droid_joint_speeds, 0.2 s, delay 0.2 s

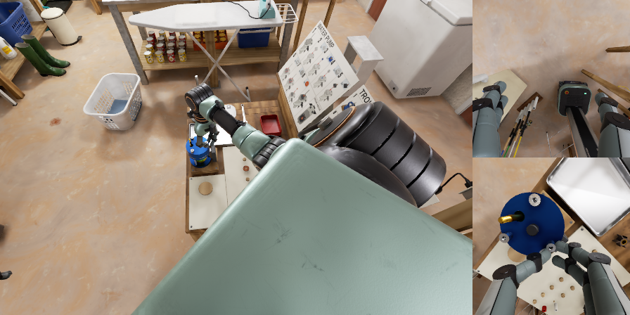R joints 21 19 73 18 -95 82, 522 -385 969, 0 0 -100, 4 -100 0, 3, tips 0 -9 143, 12 13 146, -12 8 145. L joints 30 15 84 14 -114 88, 551 336 1086, 0 0 -100, 0 -100 0, 126, tips 0 75 145, 12 -74 147, -12 -74 147. Torso joints 926. Base. Head -50 57. Camera 98 -55 1674, 35 -42 -84, -76 -64 0

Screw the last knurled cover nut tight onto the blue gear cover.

[-0.01, 0.00, 0.01, 0.01, 0.00, 0.00, 0.84, 0.000, 0.013, 0.001, 0.000, 0.005, 0.003, 0.000, 0.000, 0.000, 0.00, 0.00, 0.01, 0.00, 0.00, 0.00, 0.00, 0.000, 0.000, 0.000, 0.000, 0.000, 0.000, 0.000, 0.000, 0.000, 0.000, 0.000, 0.000, 0.00, 0.00, 0.00]
